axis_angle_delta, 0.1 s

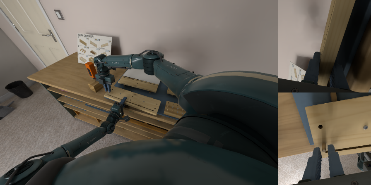R 594 -189 84, -5 8 -100, -86 -51 0, 14. L 472 -244 44, 49 -87 0, 0 0 -100, 18. Base. Head -40 46. Camera 91 -52 548, 53 -45 -72, -64 -77 0

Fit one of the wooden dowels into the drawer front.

right position: 0.1 -0.1 0.7; rotation: -0.86 -0.51 0.00 4.5
left position: 0.1 0.0 -0.1; rotation: 0.79 0.54 0.29 0.5; gripper: 0.0
base: 0.0 0.0 0.0
